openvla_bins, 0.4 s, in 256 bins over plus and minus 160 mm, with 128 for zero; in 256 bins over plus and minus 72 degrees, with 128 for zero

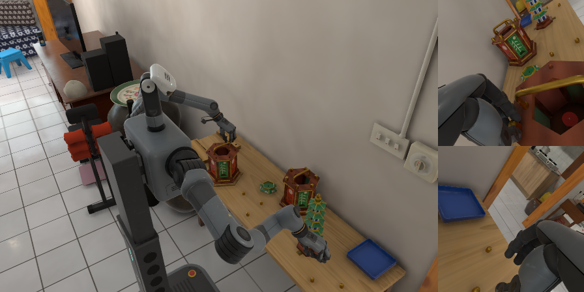R 376 428 1382, 9 81 58, 88 20 -42, 38, tips 17 20 123, 26 74 125, 6 74 124, -13 40 67. L 52 -27 1983, 9 81 58, -88 -21 43, 4, tips 15 -34 123, 24 -56 125, 6 -54 124, -14 -43 57. Base. Camera 1345, -4 -80 -59

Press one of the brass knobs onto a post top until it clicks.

128 128 128 128 128 128 102 128 128 128 128 128 128 128 128 128 128 128 128 128 130 130 128 128 128 0 128 128 128 128 128 128 128 128 128 128 128 128 128 128 128
